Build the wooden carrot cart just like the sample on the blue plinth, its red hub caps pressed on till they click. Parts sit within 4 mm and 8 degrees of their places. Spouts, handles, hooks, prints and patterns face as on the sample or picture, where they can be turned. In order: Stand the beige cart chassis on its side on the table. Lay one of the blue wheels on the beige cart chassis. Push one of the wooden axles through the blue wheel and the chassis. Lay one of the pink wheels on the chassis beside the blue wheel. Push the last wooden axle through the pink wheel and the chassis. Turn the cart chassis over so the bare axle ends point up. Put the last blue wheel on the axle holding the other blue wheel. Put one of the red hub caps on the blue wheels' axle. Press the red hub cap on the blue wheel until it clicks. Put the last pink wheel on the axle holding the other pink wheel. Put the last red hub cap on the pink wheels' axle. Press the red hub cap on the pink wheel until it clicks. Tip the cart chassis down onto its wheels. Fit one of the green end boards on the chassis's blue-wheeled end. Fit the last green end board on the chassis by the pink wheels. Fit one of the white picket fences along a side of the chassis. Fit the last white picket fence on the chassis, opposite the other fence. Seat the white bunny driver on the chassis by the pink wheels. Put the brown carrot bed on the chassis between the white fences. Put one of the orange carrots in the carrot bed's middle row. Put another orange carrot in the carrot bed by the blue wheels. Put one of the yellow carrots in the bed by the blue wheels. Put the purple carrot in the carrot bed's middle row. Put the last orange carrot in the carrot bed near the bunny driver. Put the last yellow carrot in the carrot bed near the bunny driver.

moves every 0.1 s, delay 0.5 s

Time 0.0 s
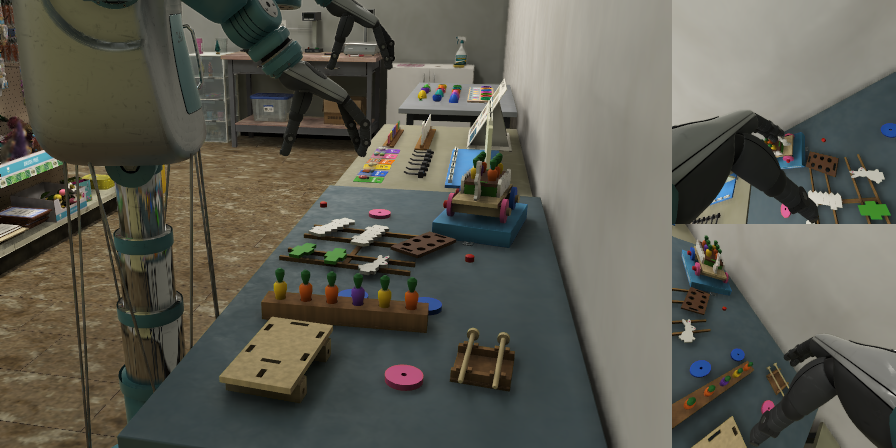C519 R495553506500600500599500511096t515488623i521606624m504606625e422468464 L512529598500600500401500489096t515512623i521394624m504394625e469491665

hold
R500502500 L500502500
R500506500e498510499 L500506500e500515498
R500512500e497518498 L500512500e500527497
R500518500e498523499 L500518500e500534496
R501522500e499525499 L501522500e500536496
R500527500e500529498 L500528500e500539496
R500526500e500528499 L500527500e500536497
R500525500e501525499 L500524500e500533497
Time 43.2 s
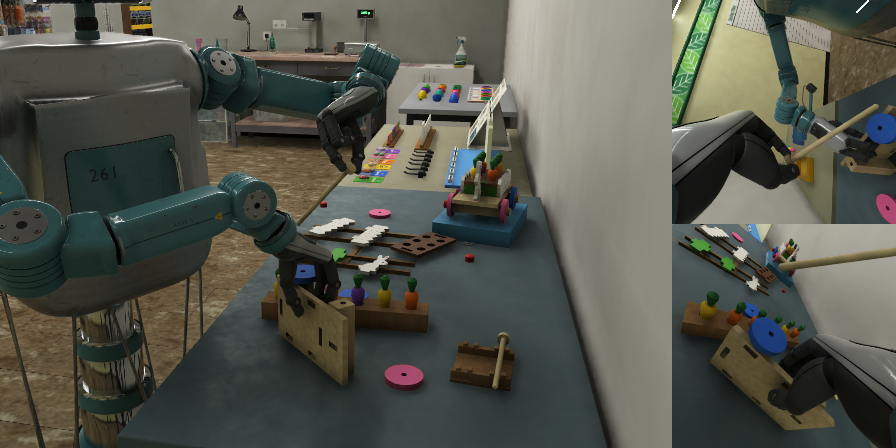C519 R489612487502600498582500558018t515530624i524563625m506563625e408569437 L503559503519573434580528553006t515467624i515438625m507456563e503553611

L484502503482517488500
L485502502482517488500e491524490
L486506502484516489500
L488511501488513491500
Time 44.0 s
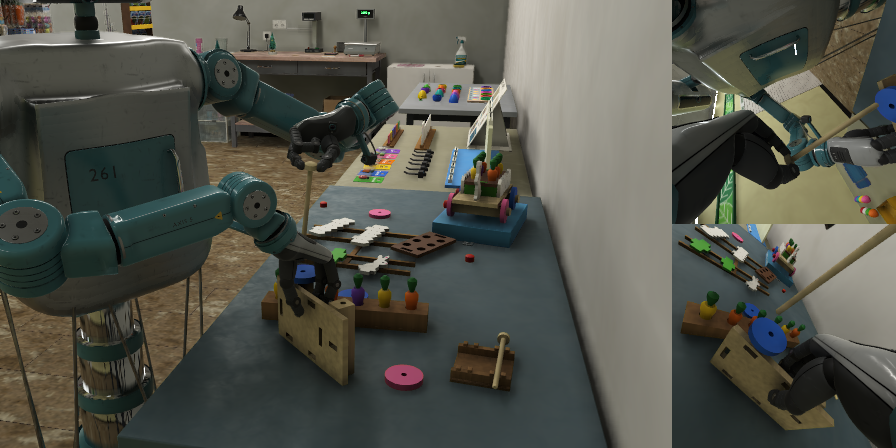C519 R489612487502600498582500558018t515530624i524563625m506563625e408569437 L490559505496530405600509499006t515467624i515438625m507456563e495570610

hold
hold
hold
hold
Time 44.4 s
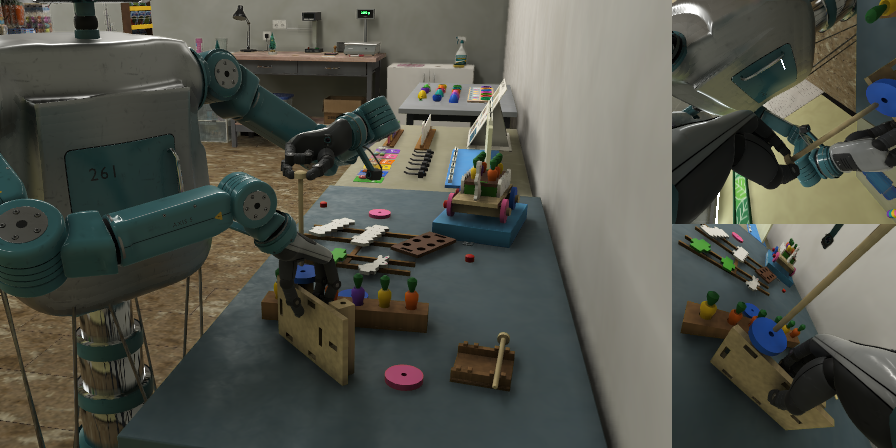C519 R489612487502600498582500558018t515530624i524563625m506563625e407569437 L487563505488521403599501488006t515467624i515438625m507456563e492576607

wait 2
L500501501
L501503501499500499500
L501504501
L501505501
L500505500
L500505500t500492498i502510497m500499500
L500503500
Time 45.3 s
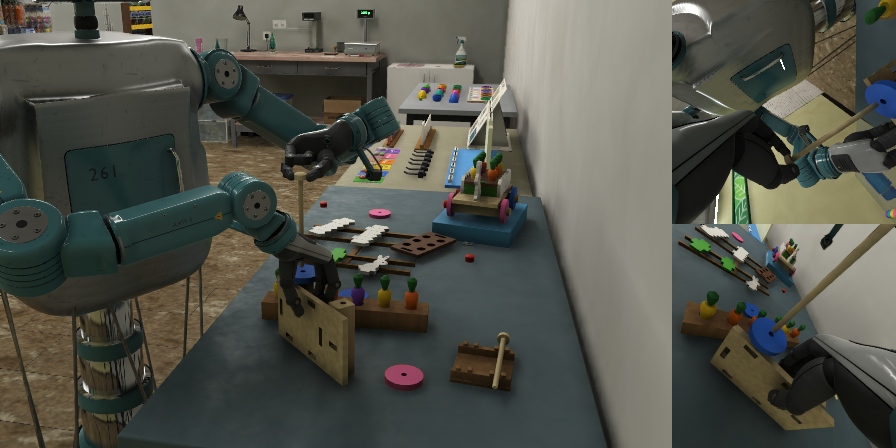C519 R489612487502600498582500558018t515530624i524563625m506563625e407569437 L487563505488522403599501488006t515467624i515438625m507456563e492576607

L500502500
hold
hold
hold
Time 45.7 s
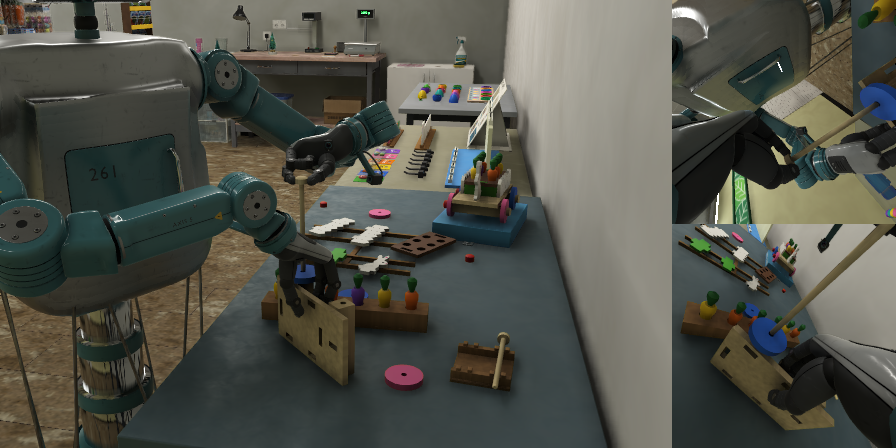C519 R489612487502600498582500558018t515530624i524563625m506563625e407569437 L487565505488521403599500488006t515467624i515438625m507456563e491577608

hold
hold
hold
hold
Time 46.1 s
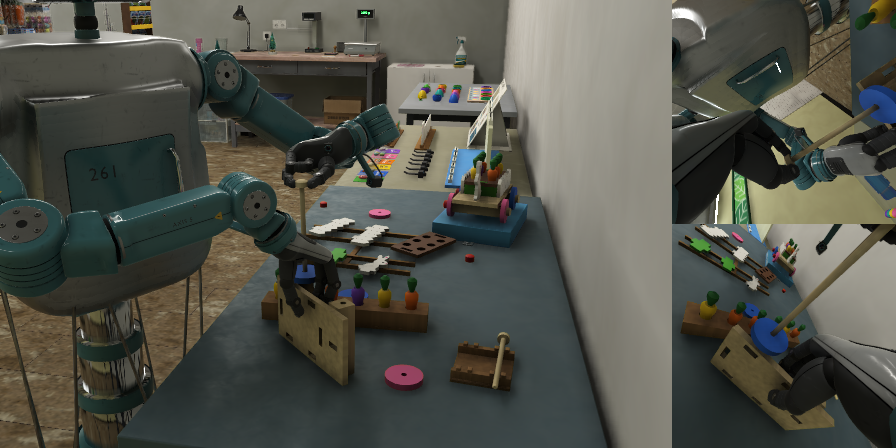C519 R489612487502600498582500558018t515530624i524564625m506563625e407569437 L487566505488521403599501488006t515468624i516438625m507455563e491577608

L499500500
L498501500
L497501500
L497501500
Lt501491497
hold
L500502500
L500504500
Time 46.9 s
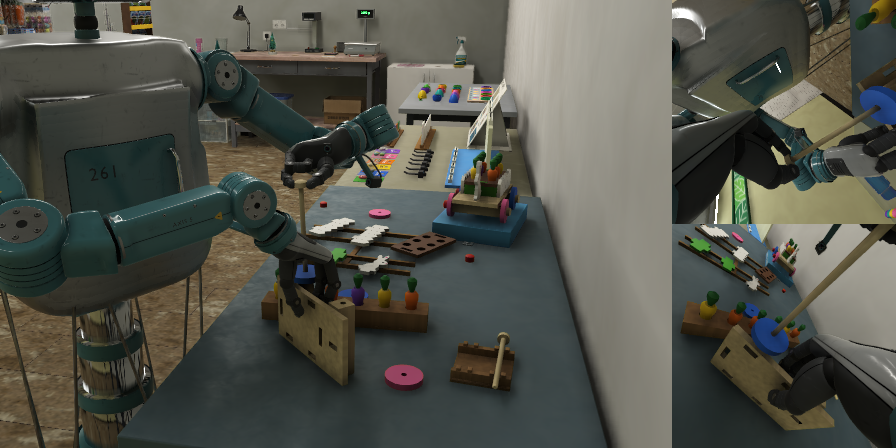C519 R489612487502600498582500558018t515530624i524564625m506563625e407569437 L486567505488521403599500488006t515468624i516438625m507455563e491577608

L500505500
L500505500
hold
L500503500500500500500t503491498
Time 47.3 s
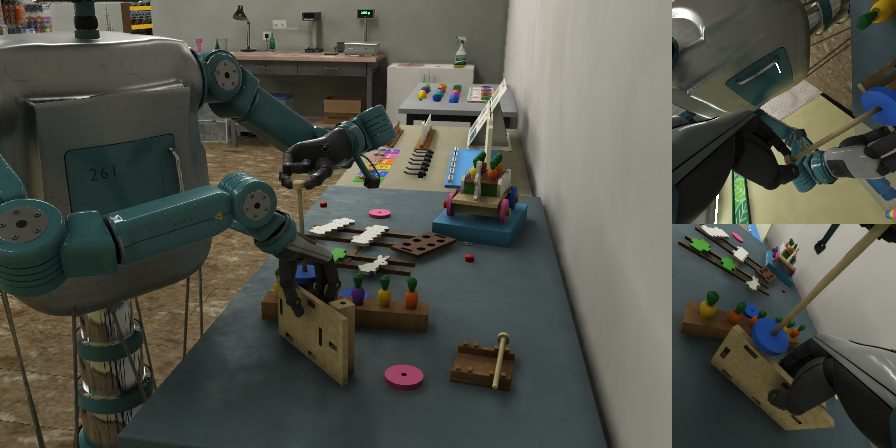C519 R489612487502600498582500558018t515530624i524564625m506563625e407569437 L486567505488521403599500488006t515468624i516438625m507455563e490577608

Rm501500500
hold
Rt500499501 Lt500494499
Li500504499
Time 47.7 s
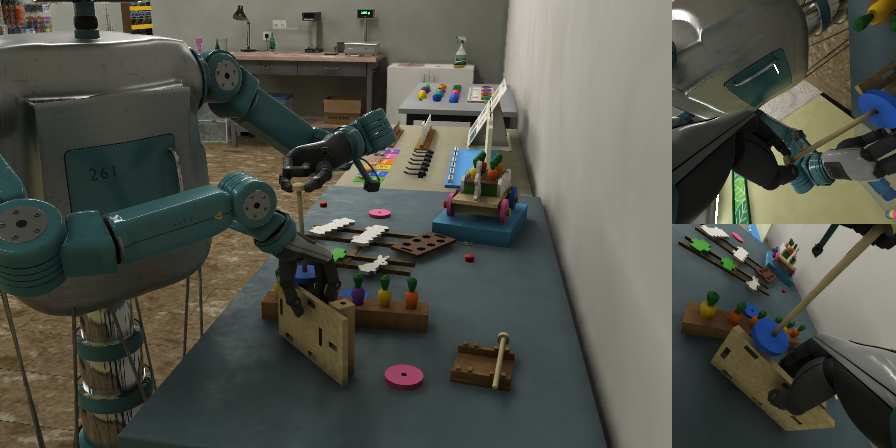C519 R489612487502600498582500558018t515530624i524563625m506563625e407569437 L486568505488521403599501488006t513468624i516438625m507455563e490578608

hold
Lt501494498i501505499
Li501506498
hold
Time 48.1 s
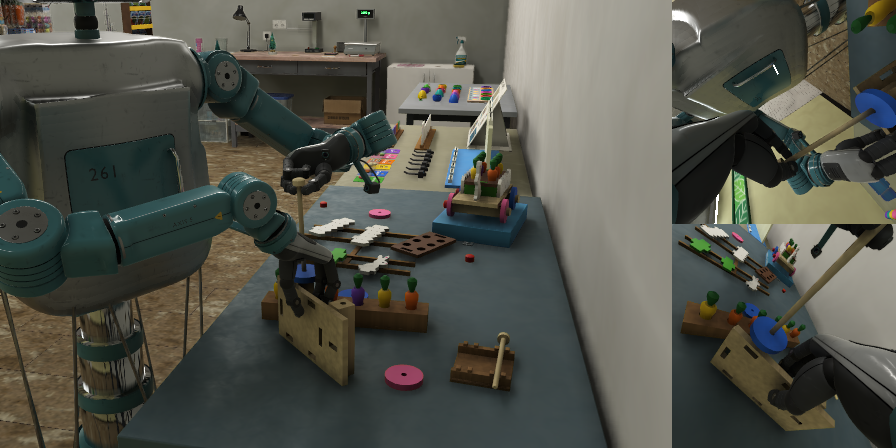C519 R489612487502600498582500558018t515530624i524563625m507563625e407569437 L486569505488521403599501488000t516463623i517443623m507455563e489578608

Li501507498
L500498500
L500496500
L500495500t500494498
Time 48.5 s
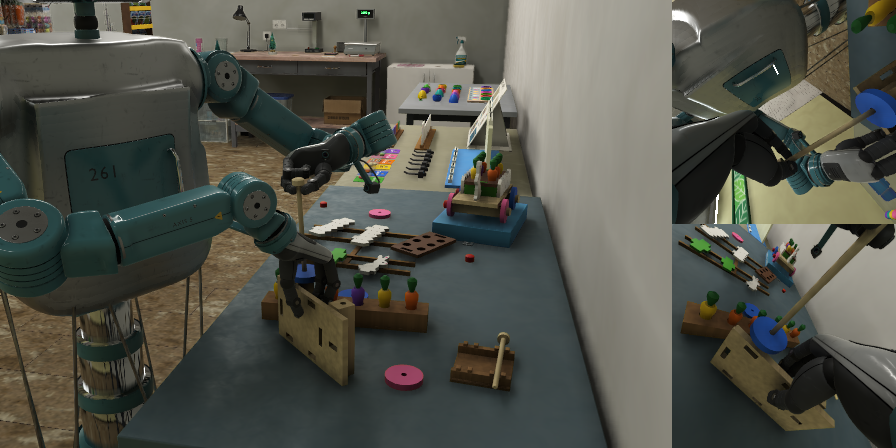C519 R489612487502600498582500558019t515529625i524563625m507563625e407569437 L486569505488521403599501488000t515462623i517443624m507455563e489578608

L500495500
L500496500
L499498499
L498500498
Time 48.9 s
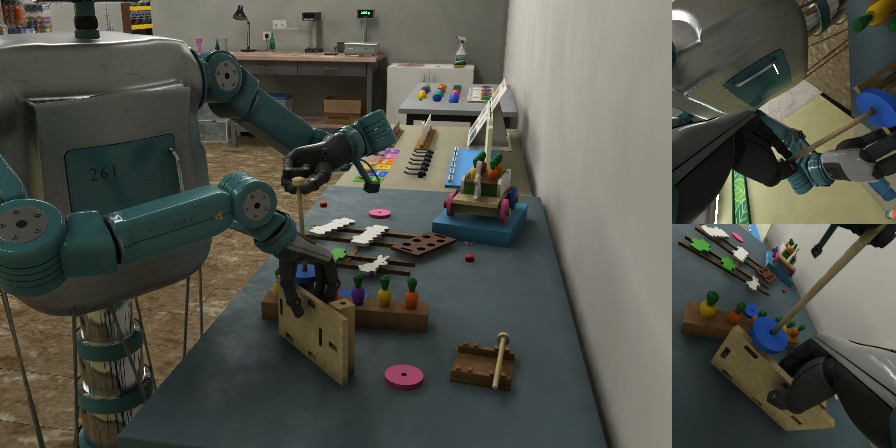C519 R489612487502600498582500558019t515529625i524563625m507563625e407569437 L486568505488521403599500488000t516462623i517444624m507455563e490578608

L498501498
L498500498
hold
L500501500
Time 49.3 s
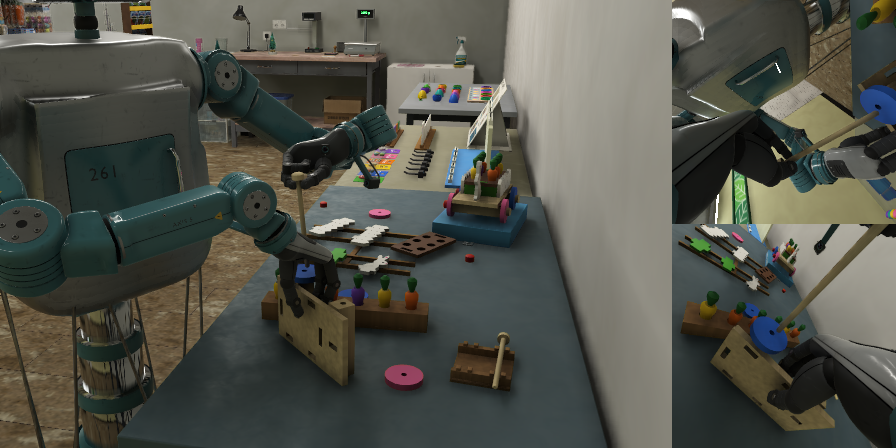C519 R489612487502600498582500558019t515529625i524563625m507563625e407569437 L486567505488521403599500488000t515462623i517444624m507455563e490578608

L500504500
L500505500
L500505500e500499502
L500504500
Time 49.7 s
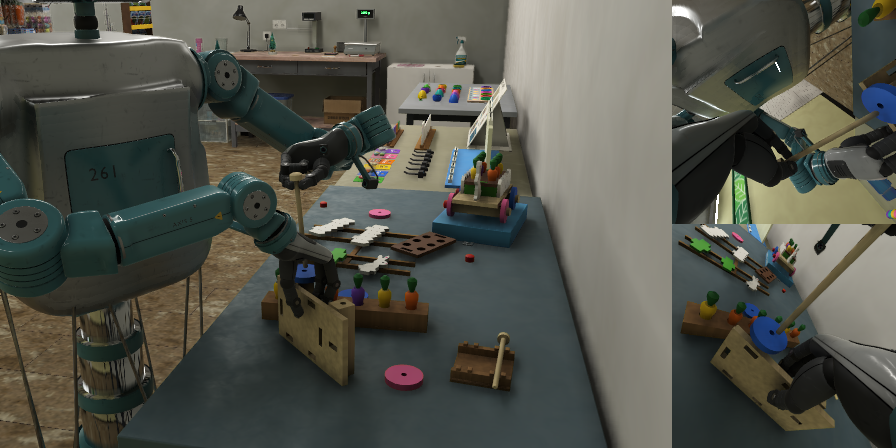C519 R489612487502600498582500558019t515529625i524563625m507563625e407569437 L485567504488521403599500488000t515462623i517444624m507455563e490578607

hold
hold
hold
hold
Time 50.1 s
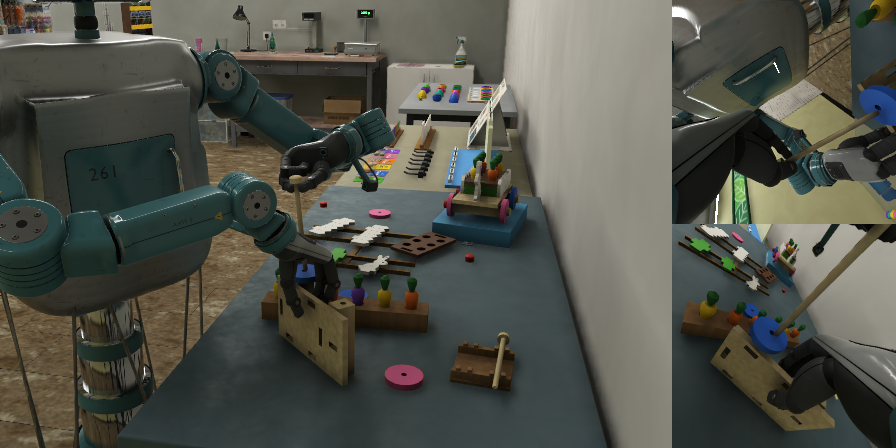C519 R489612487502600498582500558019t515529625i524563625m507563625e407569437 L485568504488521403599501488000t515462623i517444624m507455563e490578608

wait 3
L500498500t502494499
L500496500
L500495500
L500495500t501493498
L500494500
L500493500
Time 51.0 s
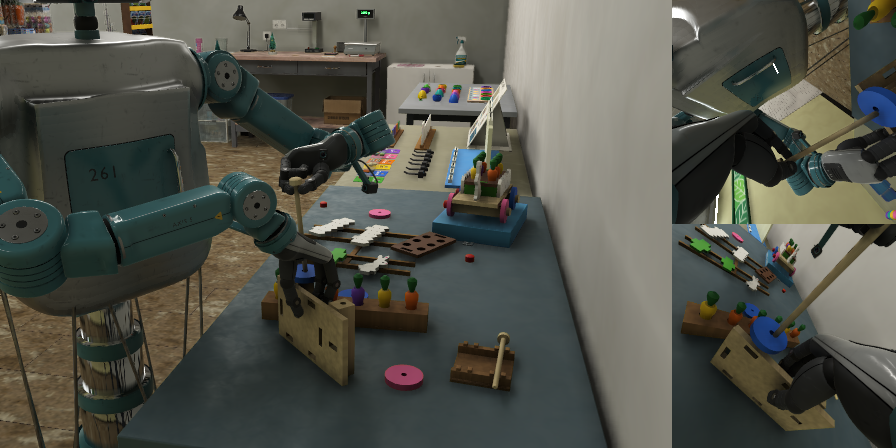C519 R489612487502600498582500558019t515529625i524563625m507563625e408569437 L485569504488521403599501488000t515462623i517444624m507455563e490578608

L500493500
L500493500
hold
hold
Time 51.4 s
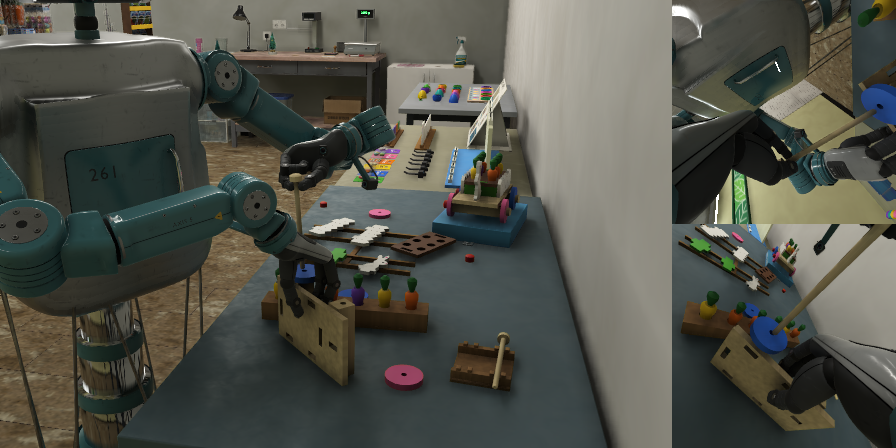C519 R489612487502600498582500558019t515529625i524563625m507563625e408569437 L485566504488521403599500488000t516462624i517444624m507455563e491577608

L500500500
hold
hold
hold
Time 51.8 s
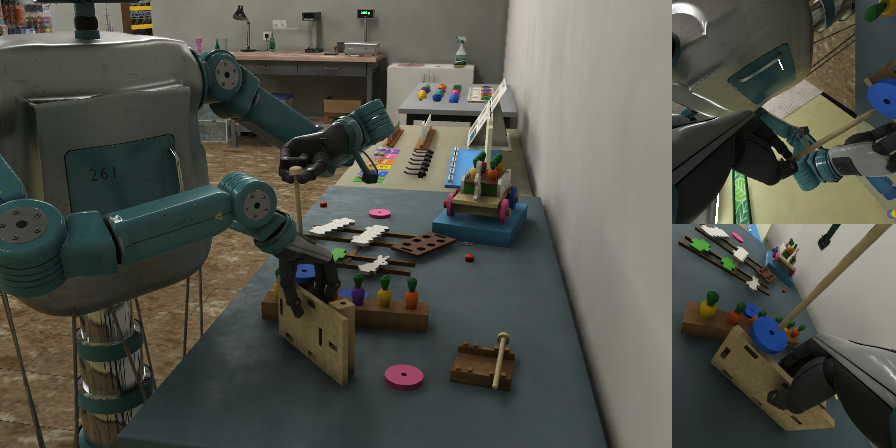C519 R489612487502600498582500558019t515529625i524563625m507563625e408569437 L485564504488521403599500488000t516462624i517444624m507455563e492577607

hold
L502499501500500502500
L505498502500500503500
L506499502500500504500
L506499502500500504500
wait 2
L501500500
hold
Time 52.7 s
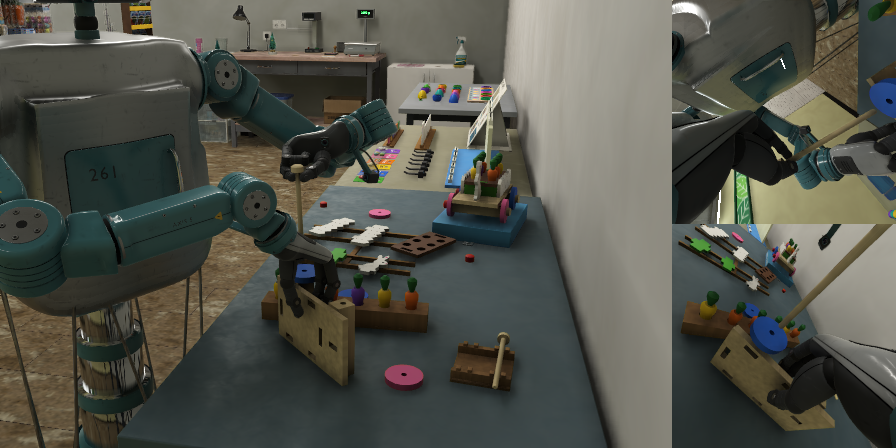C519 R489612487502600498582500558019t515529625i524563625m507563625e408569437 L486563505488520403599503488000t516462624i517444624m507455563e492577607

hold
hold
hold
L499501500501500500500
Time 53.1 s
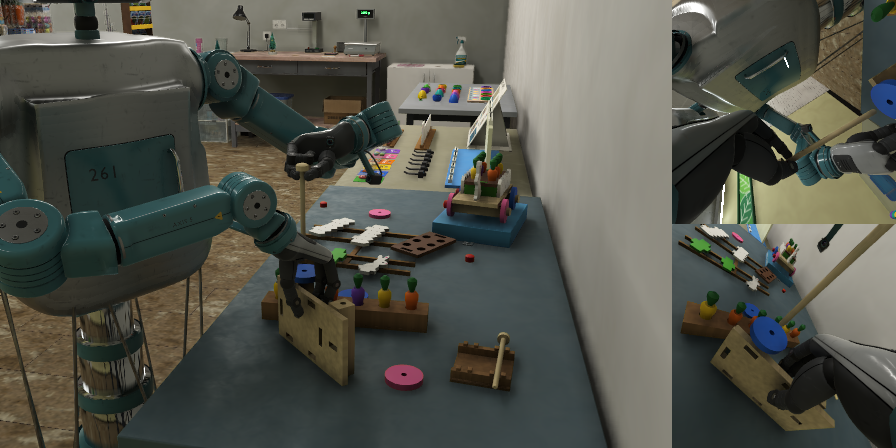C519 R489612487502600498582500558019t515529625i524563625m507563625e408569437 L487563505487520403599506488000t516462624i517444624m507455563e491577607

L499503500
L500505500
L500506500
L500505500
L500503500
hold
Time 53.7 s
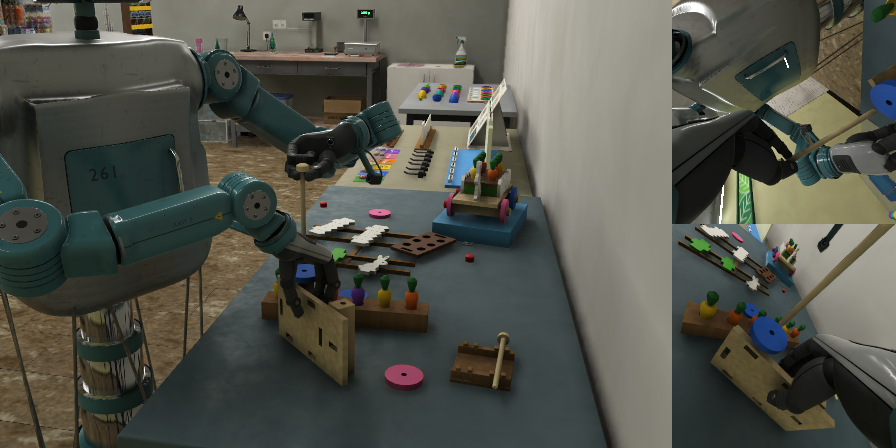C519 R489612487502600498582500558019t515529625i524563625m507563625e408569437 L487563505487521403599506488000t516462624i517444624m507455563e492577607

hold
hold
hold
hold
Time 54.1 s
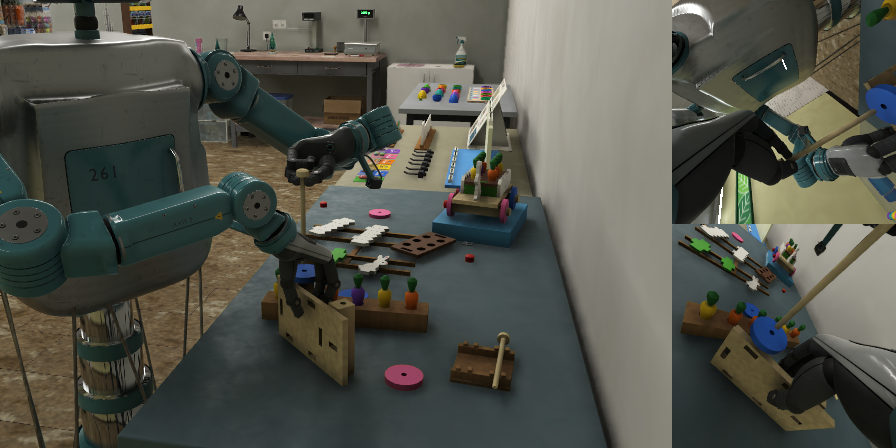C519 R489612487502600498582500558019t515529625i524563625m507563625e408569437 L487566505487521403599506488000t516462624i517444624m507455563e491578607

hold
hold
L499500499
L499501498
L498501497
L498501497
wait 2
L500502500
L500504500
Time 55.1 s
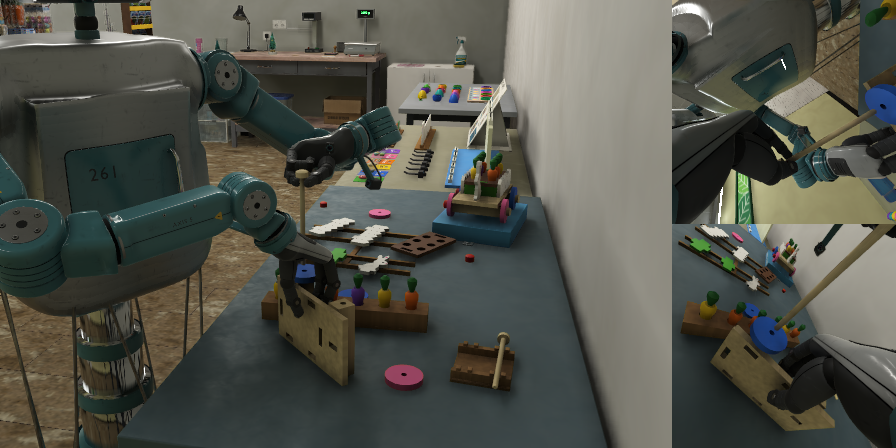C519 R489612487502600498582500558019t515529625i524563625m507563625e408569437 L487566505487521403599506488000t516462624i517444624m507455563e491578607

L500506500
L500505500
L500503500e501497502
Le502497502
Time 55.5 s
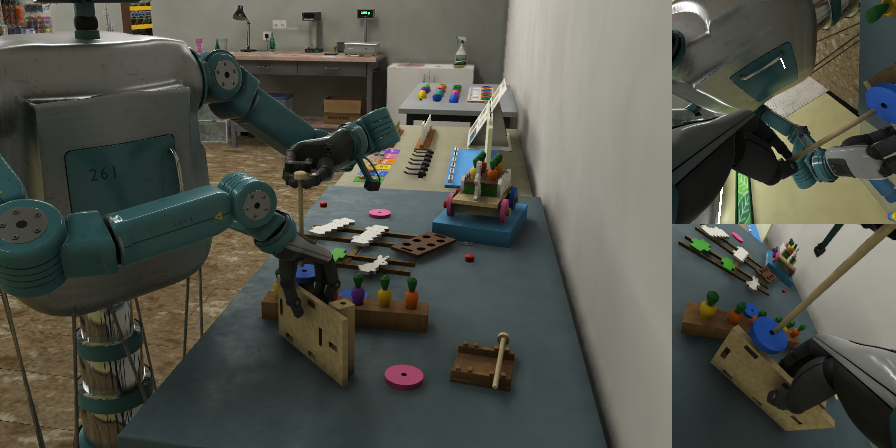C519 R489612487502600498582500558019t515529625i524563625m507563625e408569437 L486566504487521403599506488000t516462624i517444624m507455563e491579606

hold
hold
hold
hold
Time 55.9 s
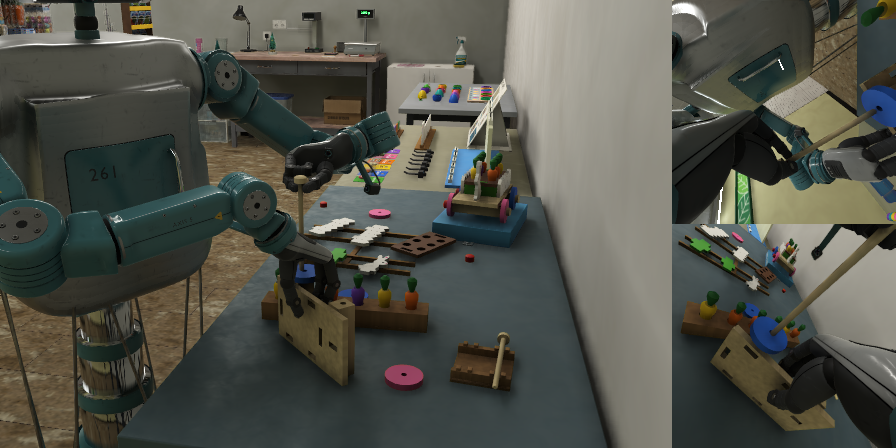C519 R489612487502600498582500558019t515529625i524563625m507563625e408569437 L486568504487521403599506488000t516462624i517444624m507455563e490579607

hold
L501502501
L501506502
L501512501
L501519501
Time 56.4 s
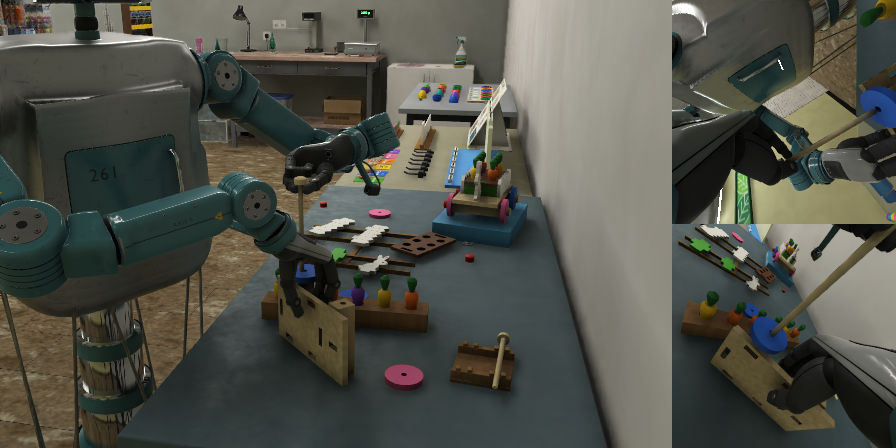C519 R489612487502600498582500558019t515529625i524563625m507563625e408569437 L486568504487521403599506488000t516462624i517444624m507455563e490579607

L501521500500500499500
L500521500t500496498i500504499
L499520500500500500500t500503502i499495503m499502511
L500521500t499501502i499498502
L500521500t500500501i500501501
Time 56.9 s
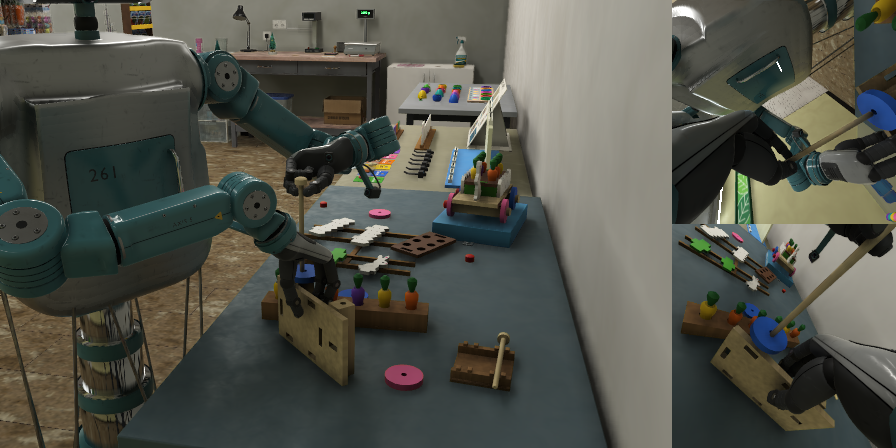C519 R489612487502600498582500558019t515529625i524563625m507563625e408569437 L487572504487521403599506488000t516459623i517447623m507455563e489580608

L500520500t500496500i500504500e495503500
L500519500i500504500e496502501
L500512500t500497499i500502499
Lt501495498i501505498m500500498
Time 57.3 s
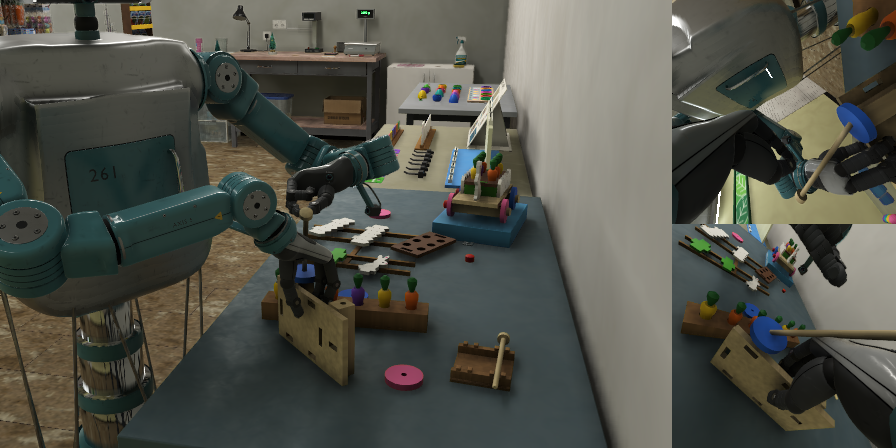C519 R489612487502600498582500558019t515529625i524563625m507563625e408569437 L487579505487520403599506488000t515459623i517446624m507456566e486583608

Lm500500497
Lt500496499
L502496497503502501500t500499500i500501500
L504490494506506501500t500509501i499492501m500500502
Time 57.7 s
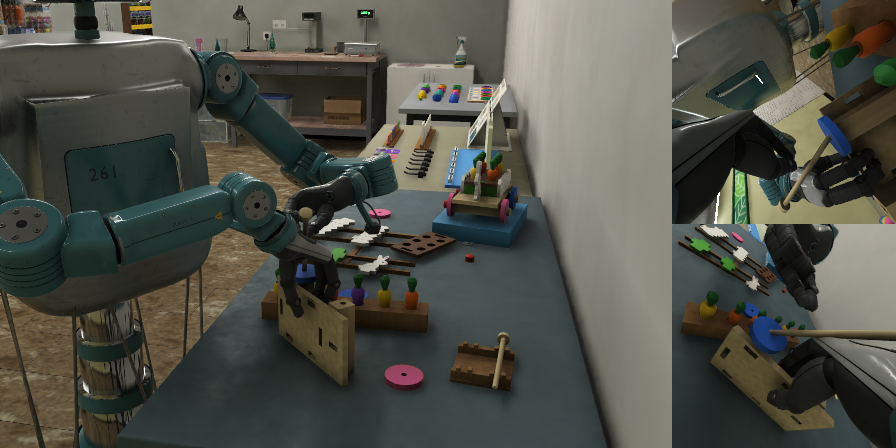C519 R489612487502600498582500558019t515529625i524563625m507563625e407569437 L487588504487520403599506488000t515459625i516446626m506457574e484585607

L507484489511509502500t500517500i499485500
L509479485514512503500t500517500i499485500m500500502
L510476484516513504500m500500502
L509476483516514504500
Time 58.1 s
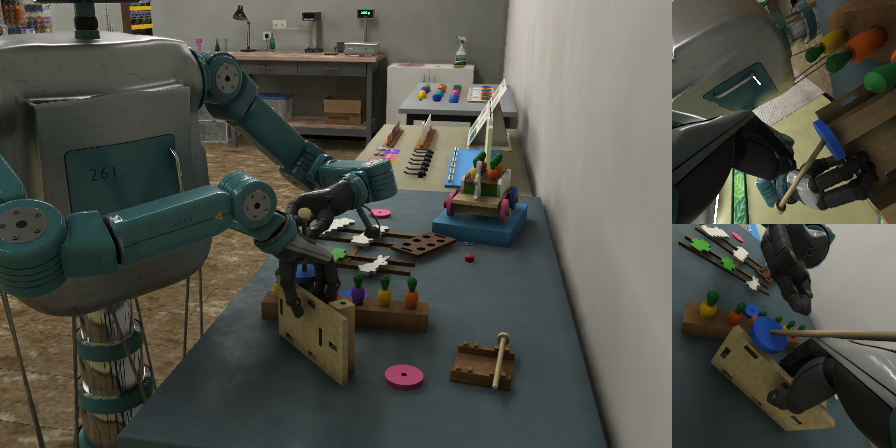C519 R489612487502600498582500558019t515529625i524563625m507563625e408569437 L487589504487521403599506488000t515458624i516447625m506457571e484585607

L509476483516514503500
L509476482515514503500
L510476482515513503500
L510477483515513503500
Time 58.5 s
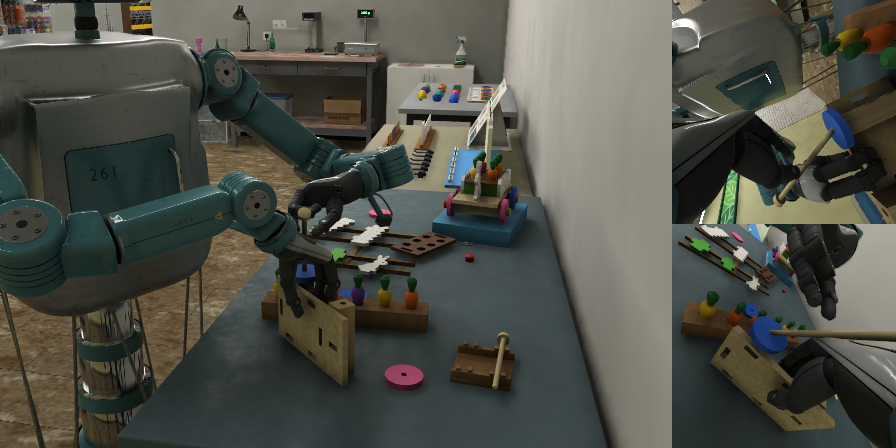C519 R489612487502600498582500558019t515529625i524563625m507563625e408569437 L489583501475533409597512477011t515472625i516434626m506457573e493581597

L507482487512510502500
L504489491508506501500
L501495496504503501500
L500498499
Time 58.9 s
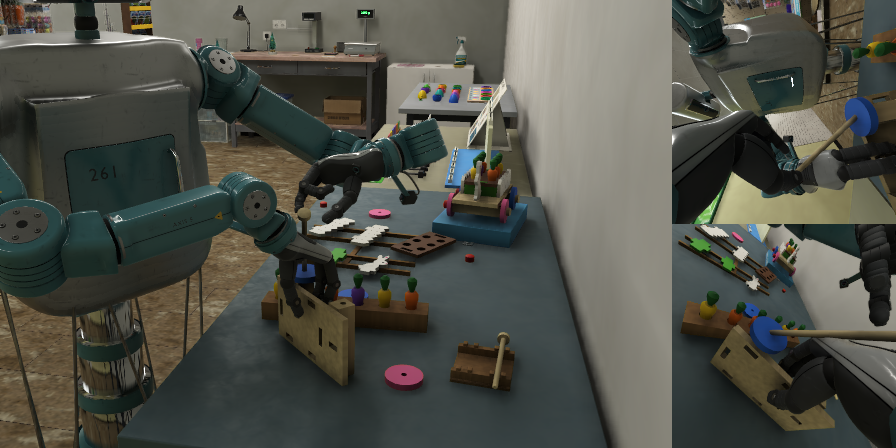C519 R489612487502600498582500558019t515529625i524563625m507563625e408569437 L492574494455550426589524462018t515477624i515430626m506457575e504573576

hold
hold
hold
hold
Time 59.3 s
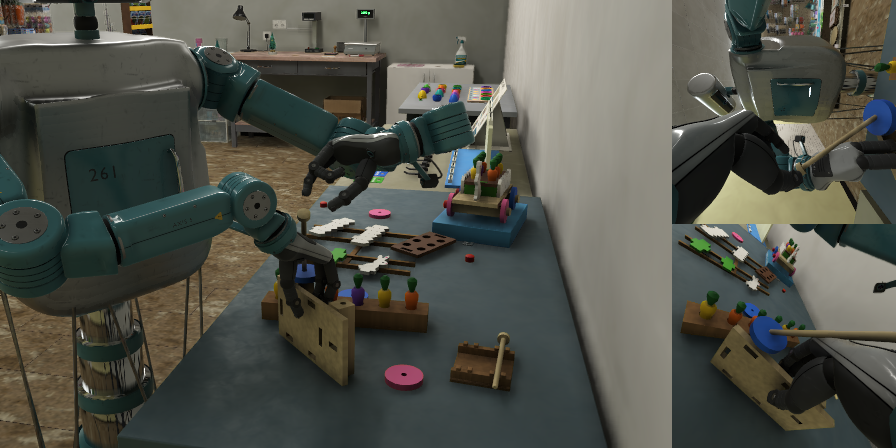C519 R489612486502600498582500558019t515529625i524563625m507563625e408569437 L495567489443560443582534454018t515477624i515430626m506457575e508564559

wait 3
L499502498
L497503497
L494505495
L493506494500500499500
L492507493
L492506493
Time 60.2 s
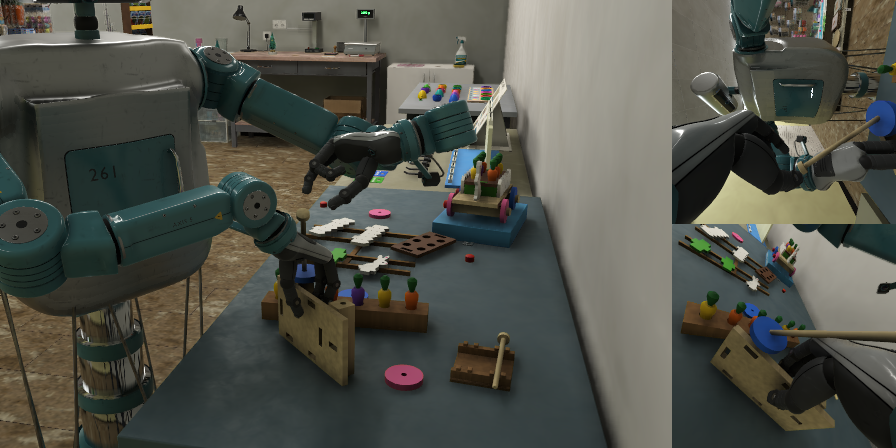C519 R489612487502600498582500558019t515529625i524563625m507563625e408569437 L495567489443560445581535454018t515477624i515430626m506457575e508564558

L492506493
L492506494500500499500
L494505496
L497503497
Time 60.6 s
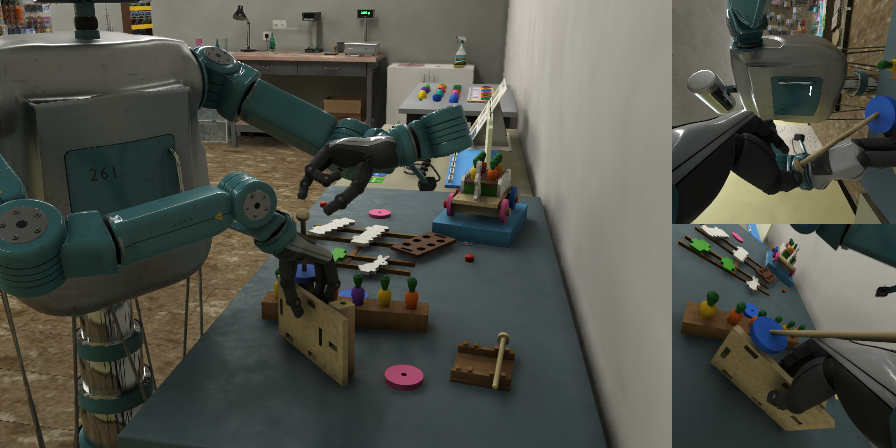C519 R489612487502600498582500558019t515529625i524563625m507563625e408569437 L493569487443561445582535454018t515477624i515430626m506457575e507565557

hold
hold
Lt500496500i500504500
Lt500494500i500507500
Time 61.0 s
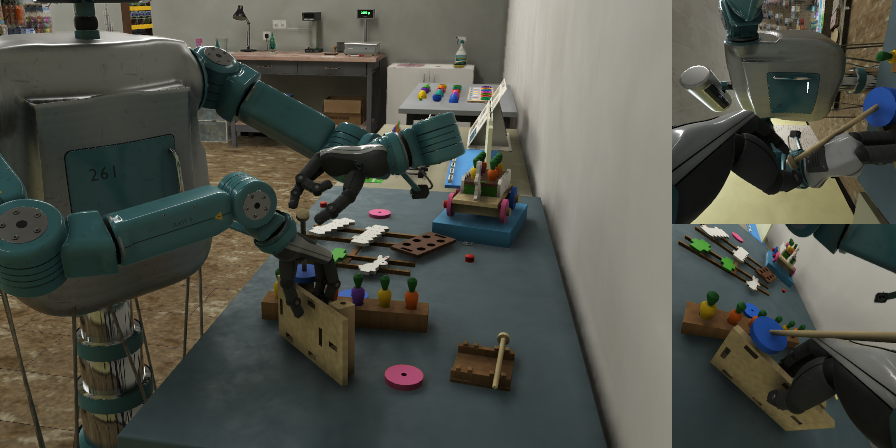C519 R489612487502600498582500558019t515529625i524563625m507563625e408569437 L489571484443561445582534454018t515477624i515430626m506457575e506567555

hold
Lt500495500i500507500
Lt500496500i501507500
Lt500496500i501507500
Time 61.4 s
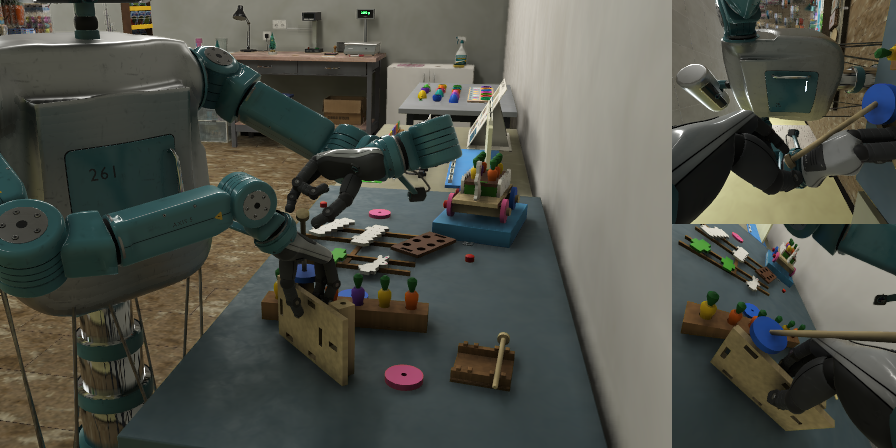C519 R489612487502600498582500558019t515529625i524563625m507563625e408569437 L489572483444561445582534454017t515476624i515431626m506457575e506567555

Lt500497499i500505498m500500499
Lt501492497i501509496m500500497
Lt501487496i502512495
Lm500500497
